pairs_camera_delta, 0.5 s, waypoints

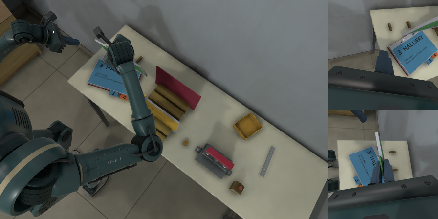R -196 -225 864, -33 -28 90, 52 -85 -7, 7. L -374 -284 957, 58 -6 81, 46 84 -27, 0. Base. Camera 1755, 6 -33 -94

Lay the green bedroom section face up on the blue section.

R: position x=-32 y=+36 z=+23 rotation rx=+29.4 ry=+13.5 rz=-10.2 grip=-7 | L: position x=+0 y=+0 z=+0 grip=+1 | base forward=+0 left=+0 turn_left=+0.0
